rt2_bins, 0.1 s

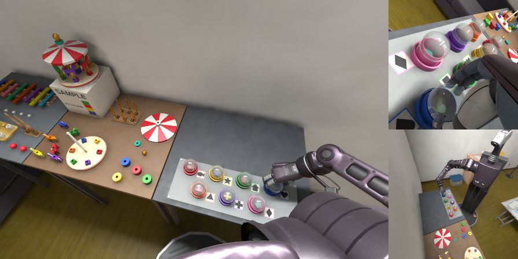R 225 -366 48, 0 0 -100, 34 94 0, 39, tips 13 12 105, 20 64 105, 4 63 105, -9 35 47, -18 35 43. Base. Head -20 54. Camera 118 -29 679, 55 -20 -81, -34 -94 0

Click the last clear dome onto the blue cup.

0 128 128 127 128 128 128 179 127 128 127 128 128 128 129 129 129 128 129 128 128 128 128 128 128 128 128 128
